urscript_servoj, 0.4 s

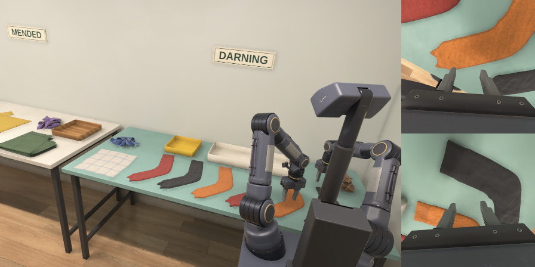R joints -6 44 10 75 -29 69 75, 558 -134 106, 0 0 -100, -76 -65 0, 50. L joints -29 29 3 114 -24 51 79, 361 45 91, 0 0 -100, 48 -87 0, 50. Torso joints 456. Base. Camera -784 240 861, 89 23 -40, 28 -96 8
servoj([-0.1032, 0.7727, 0.1805, 1.3080, -0.4995, 1.2052, 1.3132]) # right
rq_move(139) # right
servoj([-0.5049, 0.5040, 0.0589, 1.9902, -0.4241, 0.8895, 1.3751]) # left
rq_move(140) # left
set_torso([0.456])
set_base([0.000, 0.000, 0.0000])

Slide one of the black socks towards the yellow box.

servoj([-0.0753, 0.8672, 0.1104, 1.1805, -0.4646, 1.1927, 1.4611]) # right
servoj([-0.6699, 0.6609, 0.0389, 1.9044, -0.3955, 0.8467, 1.6552]) # left
set_base([0.000, 0.000, 0.0004])
